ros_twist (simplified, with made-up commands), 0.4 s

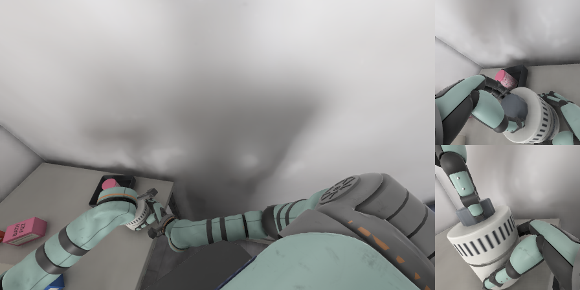R 409 61 827, 43 80 -42, 88 -47 0, 81, tips 12 -8 104, 18 86 105, 4 85 107. L 416 72 914, 1 0 -100, -96 -29 0, 40, tips 13 -12 105, 18 -64 105, 3 -64 105. Base. Camera 82 -45 1461, 55 -37 -75, -54 -84 2

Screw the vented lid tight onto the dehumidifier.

right_twist: {linear: {x: 0.000, y: 0.002, z: 0.000}, angular: {x: 0.00, y: 0.00, z: 0.00}}
right_gripper: {position: 0.067}
right_thumb: {thumb_x: 0.000, thumb_y: 0.000, thumb_z: 0.000}
right_index: {index_x: 0.000, index_y: 0.000, index_z: 0.000}
right_middle: {middle_x: 0.000, middle_y: 0.000, middle_z: 0.000}
left_twist: {linear: {x: -0.005, y: -0.002, z: -0.001}, angular: {x: 0.01, y: 0.02, z: -1.97}}
left_gripper: {position: 0.025}
left_thumb: {thumb_x: 0.000, thumb_y: 0.000, thumb_z: 0.000}
left_index: {index_x: 0.000, index_y: 0.000, index_z: 0.000}
left_middle: {middle_x: 0.000, middle_y: 0.000, middle_z: 0.000}
cmd_vel: {linear: {x: 0.000, y: 0.000}, angular: {z: 0.000}}
